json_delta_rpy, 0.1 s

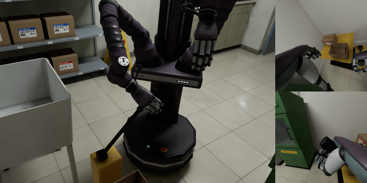R 571 12 401, -35 60 -72, 78 61 13, 0, tips 11 37 134, 23 44 141, 4 45 140, -13 46 136, -27 48 121. L 589 128 660, 0 0 -100, -100 0 0, 114, tips 15 24 137, 21 -109 141, 4 -109 141, -13 -110 136, -28 -111 118. Camera 1404 66 1011, -82 -16 -54, -22 97 4

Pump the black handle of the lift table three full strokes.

{"right": {"position": {"x": 3.5, "y": -3.1, "z": 6.5}, "rotation": {"roll": 1.1, "pitch": 0.9, "yaw": 0.0}, "grip": 0.03, "thumb": {"thumb_x": 0.2, "thumb_y": 1.6, "thumb_z": 0.5}, "index": {"index_x": -0.9, "index_y": -0.4, "index_z": 0.5}}}
